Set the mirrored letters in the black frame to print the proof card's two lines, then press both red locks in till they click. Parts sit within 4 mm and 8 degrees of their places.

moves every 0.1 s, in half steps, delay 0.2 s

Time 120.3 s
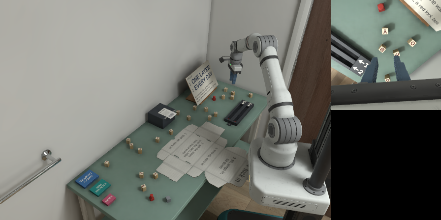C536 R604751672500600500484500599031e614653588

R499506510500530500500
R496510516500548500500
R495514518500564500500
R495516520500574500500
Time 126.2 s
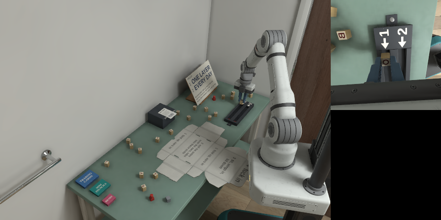C536 R616771646500600500581500442017e620644582

R503516505
R503510505
R501506504
R501504504
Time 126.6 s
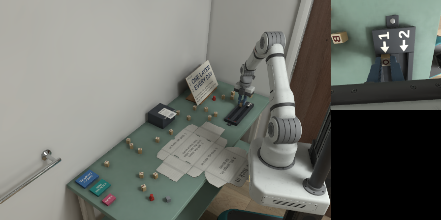C536 R617775646500600499581500442017e620647584

hold
hold
R501500504502500500514
hold
hold
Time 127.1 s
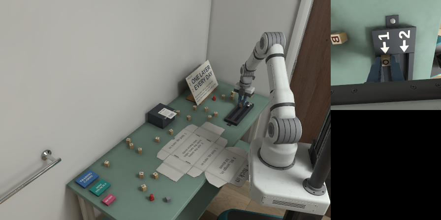C536 R617775646499600499581500441017e620647585

hold
hold
hold
R500496500
R496476497
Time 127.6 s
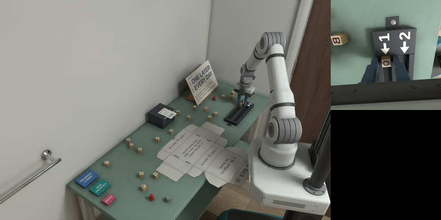C536 R617775647500600500581500441031e620647585

R484456496500498500500
R445454488500492500500
R404468480500488498500
R376484476500484498500
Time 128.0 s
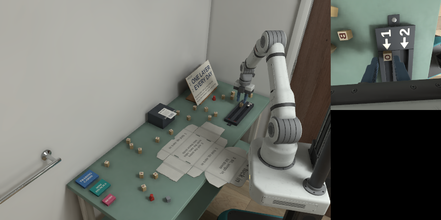C536 R612768646499600500582501443031e618643581

R369494473500482500500
R369498473500482502500
R369498473500484502500
R369500473498484500500
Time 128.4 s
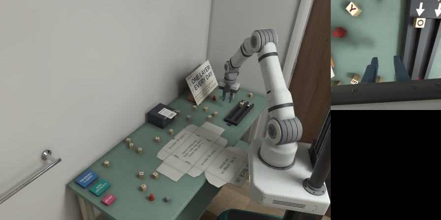C536 R586766640500600501589500454031e604641577

R369500473498482500500
R369500473500482502500
R369498473500482502500
R369498473500482500500
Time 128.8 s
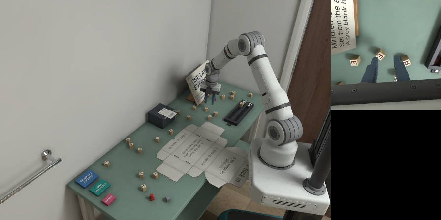C536 R558766635500600500594500465031e589644574

R369500473500482500500
R372500473500484502500
R380502475500486502500
R412512481500488502500
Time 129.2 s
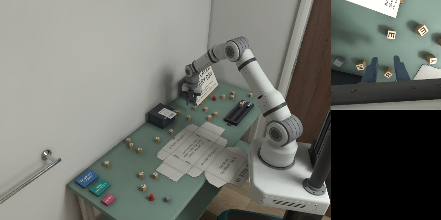C536 R530766629501600500597499477031e575650570

R445522488
R476516497500496502500
hold
hold
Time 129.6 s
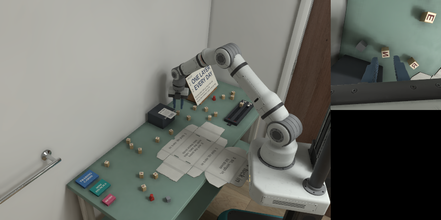C536 R517769626500600500599500483031e567657570

hold
hold
R504518501
R506534501
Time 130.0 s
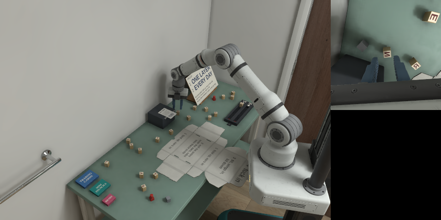C536 R517769626500600500599500483031e567657570

R506540501
R504532501
R502518500
hold
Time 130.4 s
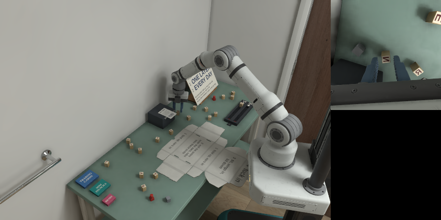C536 R518776627500600500599500483031e566660572

hold
R500498498500500500469
hold
hold
R500500500
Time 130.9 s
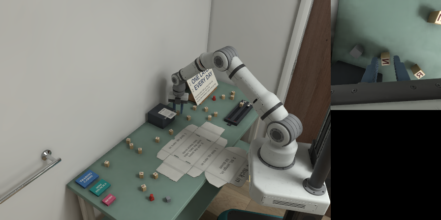C536 R518777626500600500599500483028e566660572

hold
hold
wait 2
R500476500
R506450501
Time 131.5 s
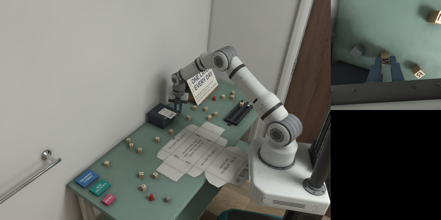C536 R518777626500600500599500483017e566661572

R538434505502504500500
R575438513500510500500
R606460519500516500500
R624484520500518498500
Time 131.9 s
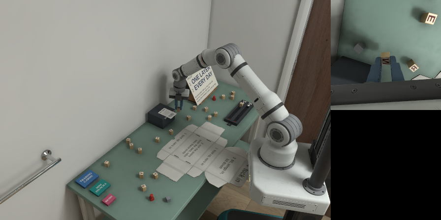C536 R523767627500600501598500482017e573651569

R632498521500518498500
R632500521500518500500
R632500521500518500500
R632500521498518498500
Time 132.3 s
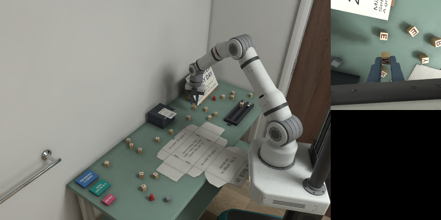C536 R548764631500600500595500469017e587643571

R632500521498518498500
R632498521500518498500
R632498521500520500500
R630500521500520500500
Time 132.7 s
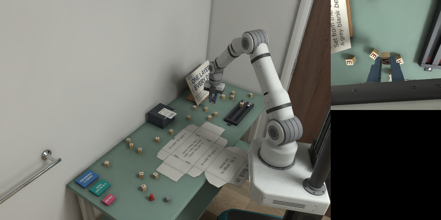C536 R576764636500600500590500457017e601639574

R628502523500518498500
R618504519500516498500
R587514515500512498500
R553522510500506500500
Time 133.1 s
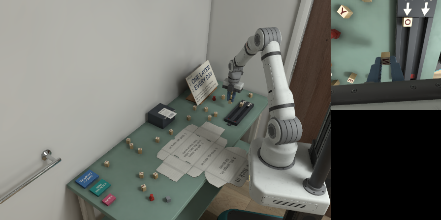C536 R603764640500600500584500445017e615638576

R521518505
R506506501500502500500
hold
hold
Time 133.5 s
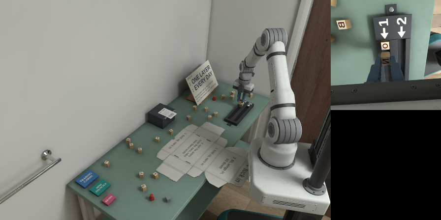C536 R614767642500600500581500442017e619640579

hold
hold
R500512500
R500524500
R502530500
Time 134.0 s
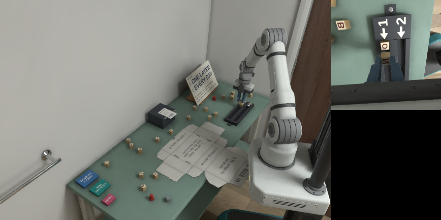C536 R613767642500600500581500441017e618641579

R502526502
R502522502
R501516504
R502510502
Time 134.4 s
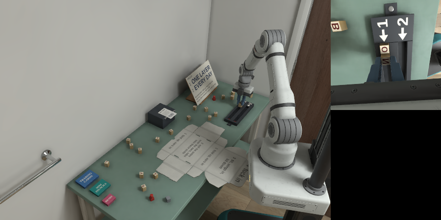C536 R614773642500600500581500441017e618644582

R502506500
hold
R500502502
hold
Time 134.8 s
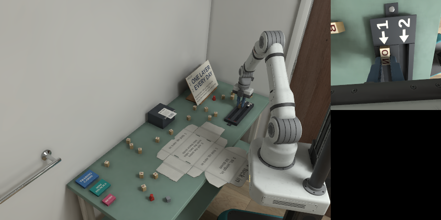C536 R614775642500600500581500441017e618645583

hold
R500502502502500498514
hold
R500502502500500500500
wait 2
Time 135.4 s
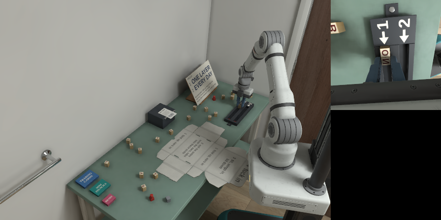C536 R614775642500600500581500441028e618645583

hold
R500488500
R500468502
R498456526500508500500
R493460566500522500500
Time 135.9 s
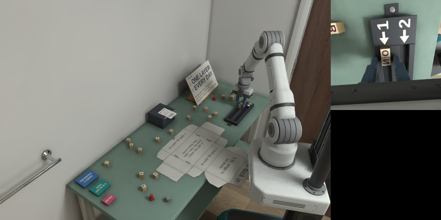C536 R614774643500600500581500441031e618643582

R488474599500534500500
R485488615500538500500
R485496617500540500500
R487502615500538500500
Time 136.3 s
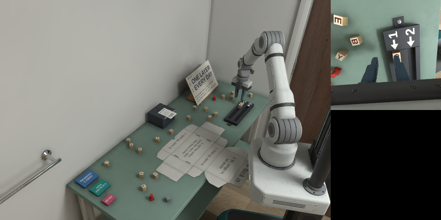C536 R612766657500600500569500428031e618650587

R488508595500530500500
R493518562502520500500
R495518532502510498500
R498510512502504498500
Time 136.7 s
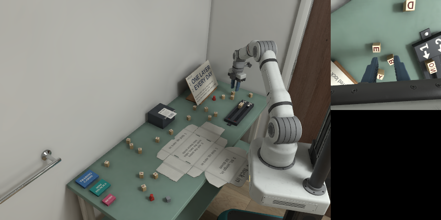C536 R610767679500600499550499413031e616667597

hold
hold
hold
R502518500
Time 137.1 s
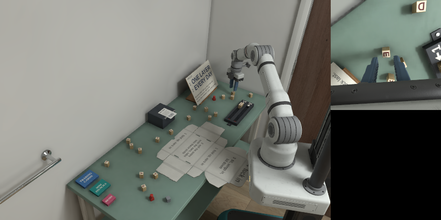C536 R609769681501600500547500412031e616669598

R504536501
R504542501500500502500
R502532500
R500518500
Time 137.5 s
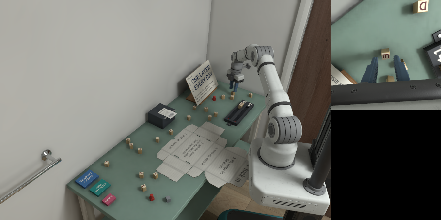C536 R610774681500600500547500412031e616672599

hold
hold
R500498498500500500469
hold
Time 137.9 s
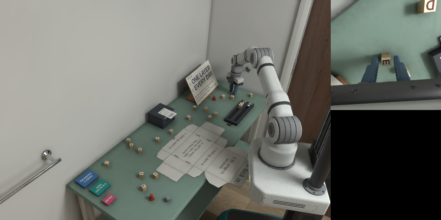C536 R610777681500600500547500412031e616674600

hold
hold
hold
hold
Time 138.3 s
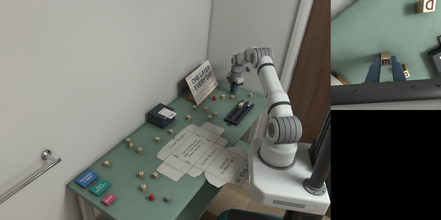C536 R610777681500600500547500412018e616673600

hold
hold
R500474500
R501448494500498500500
R502432460500488500500
